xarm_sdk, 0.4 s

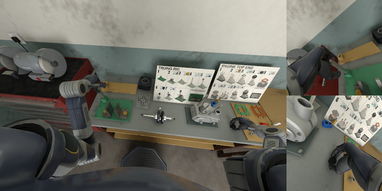R 389 -628 27, 0 0 -100, 99 -17 0, 25, tips 15 26 124, 24 65 125, 6 66 126, -10 40 66, -21 39 59. L 463 334 258, 22 7 -97, -94 -25 -23, 29, tips 15 -16 125, 15 -78 126, 7 -43 75, -10 -40 66, -21 -39 60. Base. Camera 104 7 731, 56 6 -82, 11 -99 0
right.set_servo_cartesian([389.0, -628.4, 27.1, 179.8, 0.2, 80.2])
right.set_gripper_position(218)
right.move_thumb(15.3, 25.8, 124.4)
right.move_index(23.8, 65.1, 125.4)
right.move_middle(6.1, 65.6, 125.7)
right.move_ring(-9.8, 40.1, 66.0)
right.move_little(-21.2, 39.3, 59.4)
left.set_servo_cartesian([463.1, 334.0, 258.1, -166.7, 0.6, -75.1])
left.set_gripper_position(260)
left.move_thumb(15.2, -16.0, 124.7)
left.move_index(15.5, -77.5, 125.7)
left.move_middle(6.5, -43.3, 74.7)
left.move_ring(-9.8, -40.2, 66.3)
left.move_little(-21.1, -39.0, 59.7)
base.move(0.0, 0.0, 0.0)

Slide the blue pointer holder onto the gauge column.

right.set_servo_cartesian([389.0, -628.5, 26.9, 179.8, 0.2, 80.2])
right.set_gripper_position(71)
right.move_thumb(16.0, 36.2, 122.3)
right.move_index(23.0, 61.9, 124.7)
right.move_middle(5.8, 60.3, 123.4)
right.move_ring(-9.8, 40.1, 63.0)
right.move_little(-21.2, 39.3, 56.4)
left.set_servo_cartesian([463.0, 334.0, 258.1, -166.7, 0.6, -75.1])
left.move_thumb(15.3, -15.8, 124.7)
left.move_index(15.5, -77.7, 125.7)
left.move_middle(6.5, -43.9, 74.0)
left.move_ring(-9.9, -40.3, 65.6)
left.move_little(-21.5, -39.3, 59.4)
base.move(0.1, -0.1, 0.0)
